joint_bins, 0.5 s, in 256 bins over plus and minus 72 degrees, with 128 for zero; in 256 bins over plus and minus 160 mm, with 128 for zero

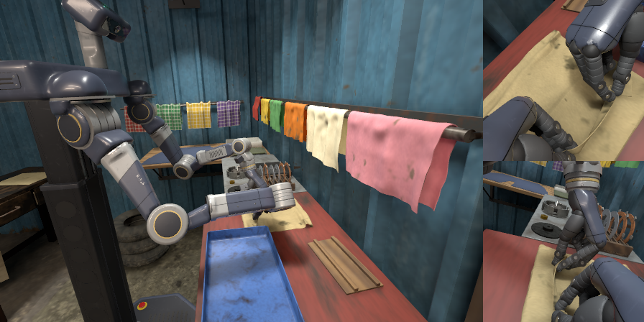R joints 22 41 -41 55 80 -86 -61, 496 -61 852, -32 31 -90, 27 94 23, 0, tips 16 42 123, 17 55 124, 7 45 63, -11 43 56, -22 42 51. L joints 7 32 -31 80 26 -87 8, 498 42 851, -35 -7 -93, -87 39 30, 0, tips 14 -39 125, 23 -49 125, 6 -48 126, -10 -43 56, -22 -42 51. Torso joints 611. Base. Camera 384 -801 1290, 9 95 -29, 99 -11 -5

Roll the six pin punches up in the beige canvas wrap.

126 129 128 123 127 130 128 0 128 128 128 128 128 128 128 128 128 128 128 128 128 128 128 125 134 128 117 130 126 129 0 128 128 128 128 128 128 128 128 128 128 128 128 128 128 128 128 128 128 128
